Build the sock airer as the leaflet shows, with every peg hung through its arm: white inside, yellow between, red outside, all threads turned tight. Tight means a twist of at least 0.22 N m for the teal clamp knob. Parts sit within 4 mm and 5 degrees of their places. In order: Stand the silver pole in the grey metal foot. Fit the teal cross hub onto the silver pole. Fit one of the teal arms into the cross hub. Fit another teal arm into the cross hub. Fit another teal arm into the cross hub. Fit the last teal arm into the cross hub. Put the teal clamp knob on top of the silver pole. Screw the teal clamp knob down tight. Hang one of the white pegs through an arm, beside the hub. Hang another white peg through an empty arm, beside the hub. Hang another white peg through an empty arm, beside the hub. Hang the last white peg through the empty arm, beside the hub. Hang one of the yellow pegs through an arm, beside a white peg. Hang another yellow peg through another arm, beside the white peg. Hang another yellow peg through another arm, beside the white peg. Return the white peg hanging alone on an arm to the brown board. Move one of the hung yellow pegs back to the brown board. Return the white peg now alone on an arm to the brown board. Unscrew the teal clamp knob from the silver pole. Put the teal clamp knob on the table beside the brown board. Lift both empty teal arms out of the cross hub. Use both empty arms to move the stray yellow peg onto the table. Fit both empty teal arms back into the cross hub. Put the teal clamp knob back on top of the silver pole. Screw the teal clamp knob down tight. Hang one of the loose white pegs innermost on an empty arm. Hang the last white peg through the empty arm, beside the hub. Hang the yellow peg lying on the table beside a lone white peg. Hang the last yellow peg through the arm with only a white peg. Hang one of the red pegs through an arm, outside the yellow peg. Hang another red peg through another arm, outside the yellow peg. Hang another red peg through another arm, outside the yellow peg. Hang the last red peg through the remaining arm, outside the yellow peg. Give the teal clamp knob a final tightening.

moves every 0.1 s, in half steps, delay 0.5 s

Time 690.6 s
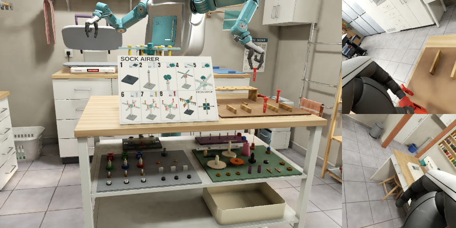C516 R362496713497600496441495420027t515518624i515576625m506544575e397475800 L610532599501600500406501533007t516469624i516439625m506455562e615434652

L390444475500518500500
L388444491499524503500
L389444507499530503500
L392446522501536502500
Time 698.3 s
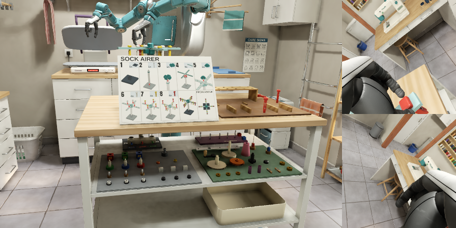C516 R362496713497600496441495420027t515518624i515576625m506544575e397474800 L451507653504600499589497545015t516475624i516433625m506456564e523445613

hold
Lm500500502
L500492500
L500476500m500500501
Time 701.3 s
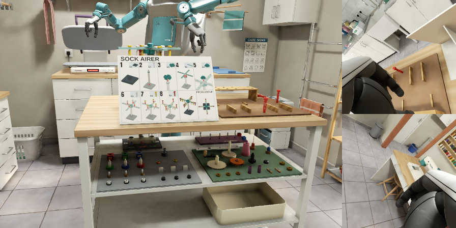C516 R362496713497600496441495420027t515518624i515576625m506544575e396475800 L536514590510599512430498572016t515475624i515431625m506457574e579439616

L612548488499476498500e541522528
L615544500499482498500
L614540515500488500500
L614536527502492499500
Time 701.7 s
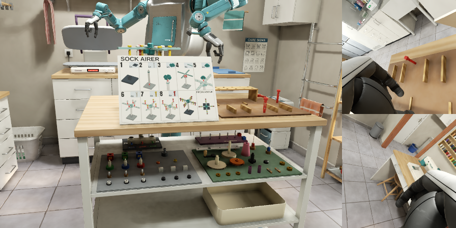C516 R362496713497600496441495420027t515518624i515576625m506544575e396475800 L557526580509598516415499552016t515475624i515431625m506457574e586445620

L613532535502494499500
L612530541
L613530542499496498500
L614530544
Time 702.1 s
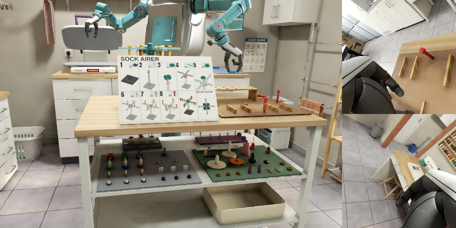C516 R362496713497600496441495420027t515518624i515576625m506544575e396475800 L581536578507598518407500538016t515475624i515431625m506457574e593449625

L611528544500498500500
L611528544500498500500
L606528540500496500500e513490516
L597524536e504490502
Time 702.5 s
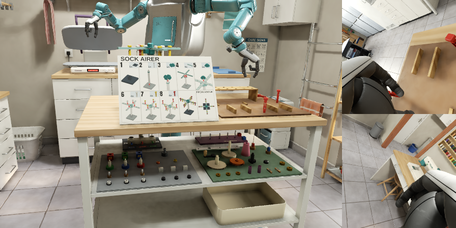C516 R362496713497600496441495420027t515518624i515576625m506544575e396475800 L605543586507598519406500534016t515475624i515431625m506457574e604450634

L580520530e499494496
L567516525e498500494
L550512517502498499500e494502492
L532508512
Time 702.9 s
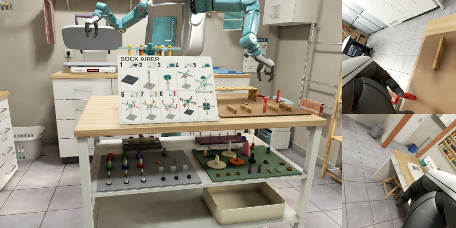C516 R362496713497600496441495420027t515518624i515576625m506544575e396475800 L629549595506598519405500532016t515475624i515431625m506457574e610449643

L516506506
L508502504
hold
hold
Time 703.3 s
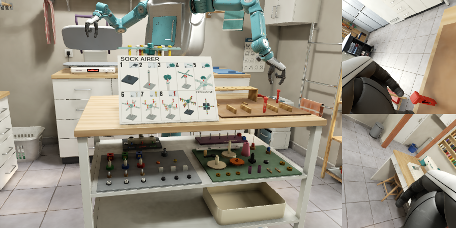C516 R362496713497600496441495420027t515518624i515576625m506544575e397475800 L645554601506598520405500531016t515475624i515431625m506457574e610448643

hold
L499510488497498499500
L500520478497494499500
L499530481
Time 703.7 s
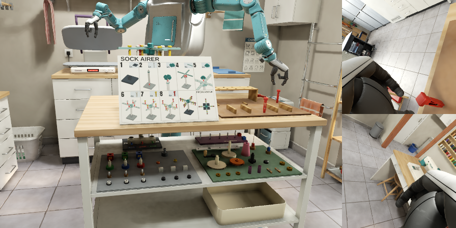C516 R362496713497600496441495420027t515518624i515576625m506544575e396475800 L648554602506598520405500530016t515475624i515431625m506457574e610448642

L501534487500496500500
L500530493
L501520497e490524492
L500510500
hold
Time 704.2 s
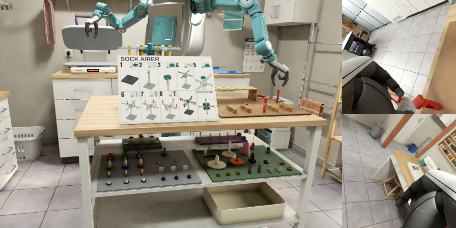C516 R362496713497600496441495420027t515518624i515576625m506544575e396475800 L648556600506598519404500529016t515475624i515431625m506457574e607451639

hold
Lt500497500i500503500
Lt500495500i500505500
hold
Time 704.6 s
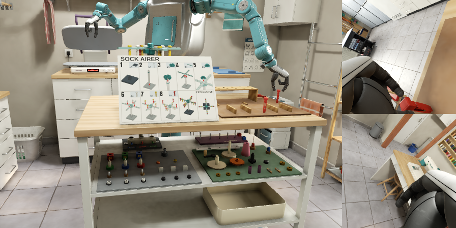C516 R362496713497600496441495420027t515518624i515576625m506544575e396475800 L648562598505598519404500527016t515475624i515431625m506457574e603456635

Lt500496500i500505500
Lt500496500i500505500
Li500505500
Lt500496500i501506500
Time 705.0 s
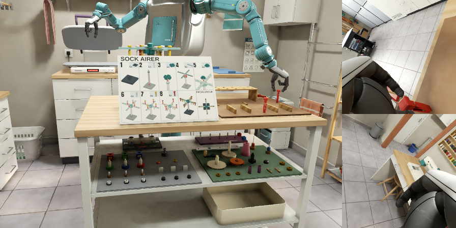C516 R362496713497600496441495420027t515518624i515576625m506544575e396475800 L648563599506598519404500527014t515474624i515432625m506457574e603457635

Lt500498499i500504499
Lt500493498i501507497m500500497
Lt501490497i502510496
Lm500500497
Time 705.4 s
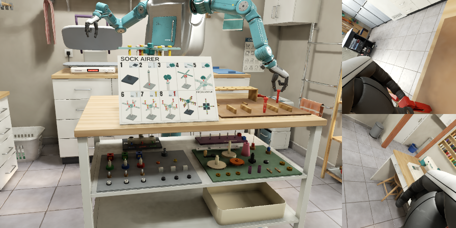C516 R362496713497600496441495420027t515518624i515576625m506544575e396475800 L648563599506598519404500527007t515469624i515438626m506457574e603457635

Lt501489497m500500497
Lm500500497
Lm500500497
hold
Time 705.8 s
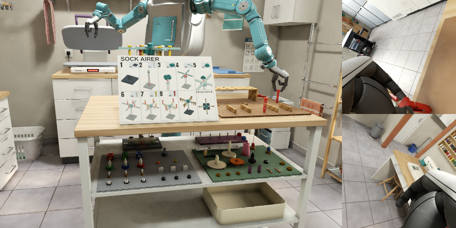C516 R362496713497600496441495420027t515518624i515576625m506544575e396475800 L648563599506598519404500527006t515469624i516440625m507457573e603457635

Lm500500497
L500492500
L500474500
L488456496m500500497
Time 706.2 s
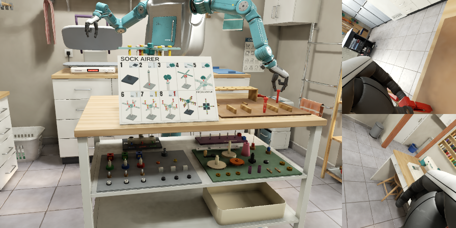C516 R362496713497600496441495420027t515518624i515576625m506544575e396475800 L648563599506598519404500527005t515468624i516440625m507456569e603457635

L464446490
L432454481
L402472469503500501500t502489497i501509497m500499498
L382484461
L373486462
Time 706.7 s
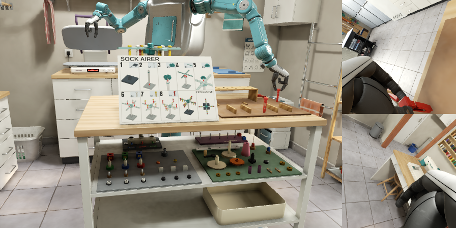C516 R362496713497600496441495420027t515518624i515576625m506544575e396475800 L648561599506598519404500527005t515468624i516440625m507456566e604455636

L375480468500502500500
L377474471501506502500
L378466476503508501500
L379458478503510501500
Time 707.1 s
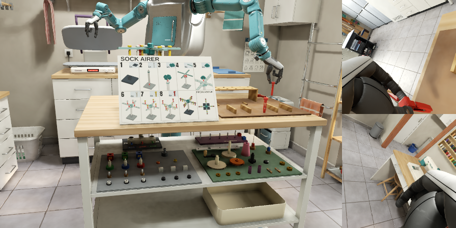C516 R362496713497600496441495420027t515518624i515576625m506544575e396475800 L636551595506598520404500527005t515468624i516440625m507456563e608448639

L380452482500514500500
L384446489500516500500
L386440492501518502500
L387438494503518501500e467494469
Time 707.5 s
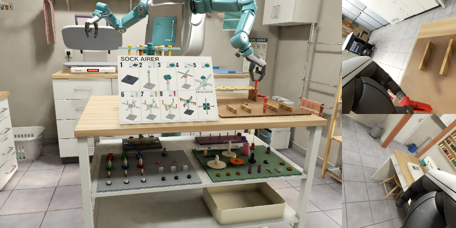C516 R362496713497600496441495420027t515518624i515576625m506544575e396475800 L609547588506598520404500529005t516468624i516440625m507455562e604451635

L387436494503518501500e457498464
L388434491500518500500e455500465
L390438494500518500500e446498462
L388438495500518500500
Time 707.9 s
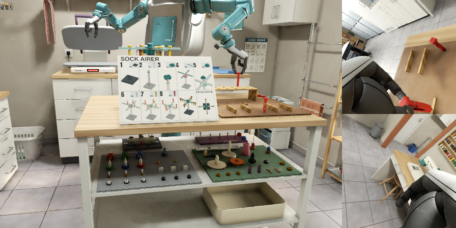C516 R362496713497600496441495420027t515518624i515576625m506544575e396475800 L584537584508598519407500538005t516468624i516440625m507455562e599452630

L387436494503518501500
L387436494503518501500
L387436494501518502500e415472463
L388436495500518500500e411448468
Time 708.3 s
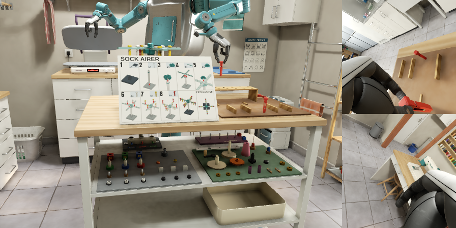C516 R362496713497600496441495420027t515518624i515576625m506544575e396475800 L561523582510598519413500550005t516468624i516440625m507455562e591452624

Re501496502 L387436494500518500500e404428475
L387438494500520500500e399418486
L390442494500520500500e400420497
L397448494500520500500e405434506
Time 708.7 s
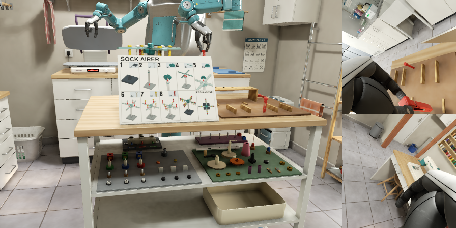C516 R362496713497600496441495420027t515518624i515576625m506544575e396475800 L537510581513598518421499561005t516468624i516440625m507455562e577450615

L410464495501518502500e419458508
L424480498501518502500e435482507
L444494499498516501500e456494506
L464506500498512501500
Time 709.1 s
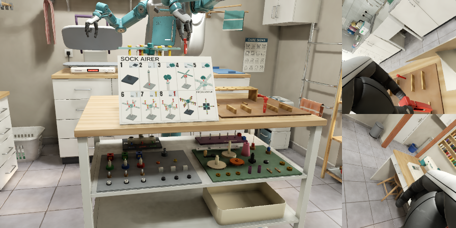C516 R362496713497600496441495420027t515518624i515576625m506544575e396475800 L514497580515598516430499571005t516468624i516440625m507455562e557437610

L480510499500508500500
hold
hold
hold
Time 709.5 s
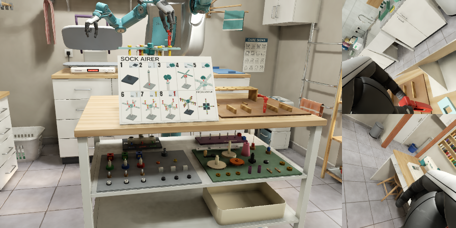C516 R362496713497600496441495420027t515518624i515576625m506544575e396475800 L494488579517597514440499580005t516468624i516440625m507455562e540427612

hold
L500502500500504500500
L498506501500510500500
L498508501499510498500
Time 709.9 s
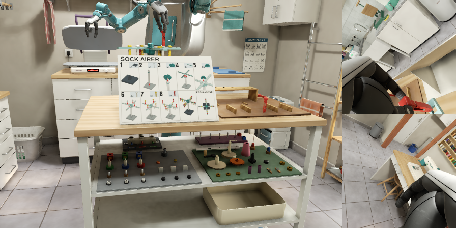C516 R362496713497600496441495420027t515518624i515576625m506544575e396475800 L489489578518597513445499584005t516468624i516440625m507455562e535428612

L498512501499508498500
L498512501500506500500
L501512502
L501510502
L500508500
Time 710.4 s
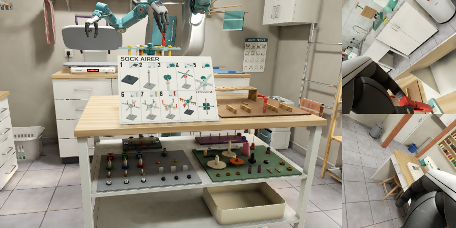C516 R362496713497600496441495420027t515518624i515576625m506544575e396475800 L489490578519597512448499585005t516468624i516440625m507455562e536428612

hold
hold
hold
L500512500
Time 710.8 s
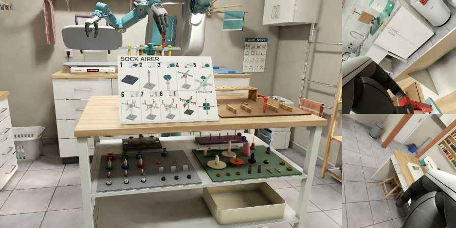C516 R362496713497600496441495420027t515518624i515576625m506544575e396475800 L489492579520597511452500588005t516468624i516440625m507455562e537429612

L500526500
L500540500
L501548502
L501546502
L500540500
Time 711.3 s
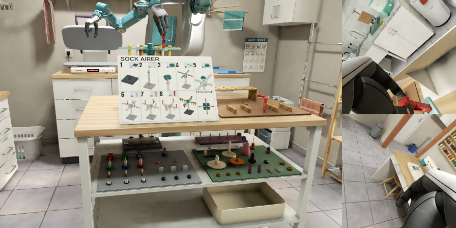C516 R362496713497600496441495420027t515518624i515576625m506544575e396475800 L489493579520597511452500588005t516468624i516440625m507455562e537429611

L500530500
L500518500500500500500
L500508500
hold
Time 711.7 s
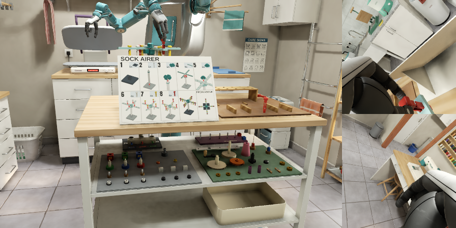C516 R362496713497600496441495420027t515518624i515576625m506544575e396475800 L489501579520597511452500588005t516468624i516440625m507455562e536433611

hold
Lt501492498i501507498
Lt500497499i500502499
Lt500501500i500499500
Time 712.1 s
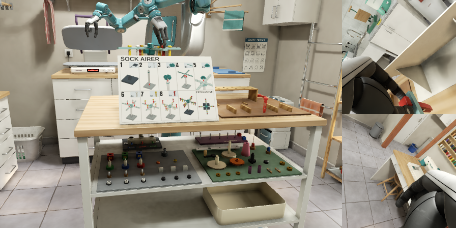C516 R362496713497600496441495420027t515518624i515576625m506544575e396475800 L489507579520597511452500588005t516468624i516440625m507455562e535437610

Lt500502500i500499500
Lt500502500i500499500
Lt500502500i500498500
Lt500505500i500494500m500500502
Li500493500
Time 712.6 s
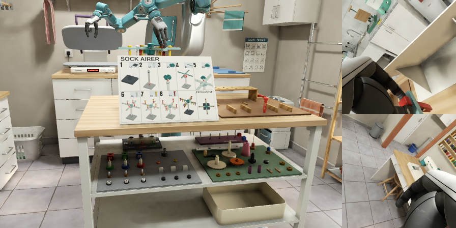C516 R362496713497600496441495420027t515518624i515576625m506544575e396475800 L489508579520597511452500588006t516468624i516439625m507455562e535437610

Lm500502507
Li499498500m500502508
Lt499501500m500501508
Lm499499505
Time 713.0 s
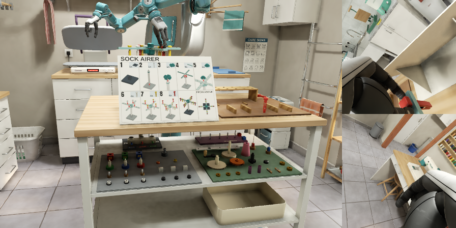C516 R362496713497600496441495420027t515518624i515576625m506544575e396475800 L489508579520597511452500588010t516471624i516437625m507455562e535437610

Lm500500502
Lm500499502
hold
hold
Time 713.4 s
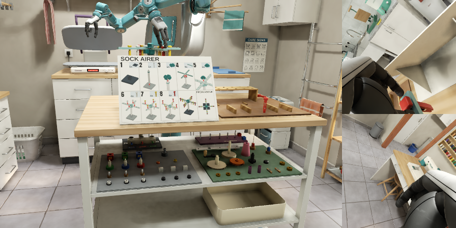C516 R362496713497600496441495420027t515518624i515576625m506544575e396475800 L489508579520597511452500588015t516475624i515431625m507457570e535437610

L500486500e497484502
L503468501e504476502
L516450506502506496500
L538444513504512492500
L572458521506520487500
L598480528508526483500
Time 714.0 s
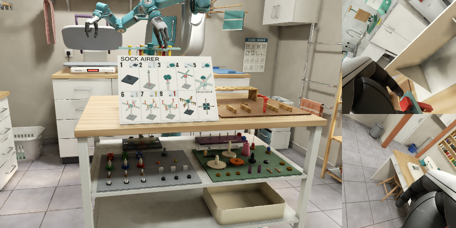C516 R362496713497600496441495420027t515518624i515576625m506544575e396475800 L489508579520597511452500588016t515475624i515431625m507456574e535437610

L612500524508528480500
L615512514507526481500e602502511
L614528501506520484500e598508516
L608540488504516488500
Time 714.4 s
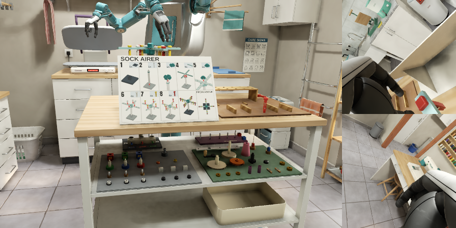C516 R362496713497600496441495420027t515518624i515576625m506544575e396475800 L493499580523597512456500590016t515475624i515431625m507456574e540431611

L599554475503512491500e585544520
L592566465501508494500e574560520
L588574455499504496500e565562521
Re499500498 L582576450e551552522
